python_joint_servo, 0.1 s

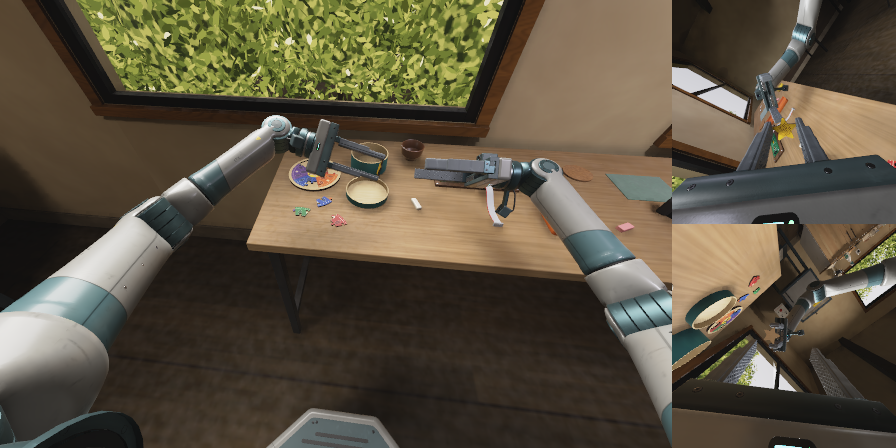R joints 48 37 -38 74 139 -72 -32, 683 -141 181, 0 100 1, -67 0 74, 100. L joints 61 24 -54 71 -54 64 -118, 703 -29 164, -8 -97 -23, -67 23 -71, 43. Torso joints 628. Camera 135 8 572, 67 8 -74, 11 -99 0
right.servo_j([0.840, 0.642, -0.670, 1.288, 2.424, -1.249, -0.555])
right.gripper.move(0.100)
left.servo_j([1.059, 0.424, -0.943, 1.240, -0.941, 1.115, -2.059])
left.gripper.move(0.043)
torso.move(0.628)

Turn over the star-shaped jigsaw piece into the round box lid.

right.servo_j([0.847, 0.694, -0.637, 1.273, 2.455, -1.316, -0.546])
right.gripper.move(0.128)
left.servo_j([1.187, 0.388, -1.037, 1.135, -1.041, 1.232, -2.079])
left.gripper.move(0.033)
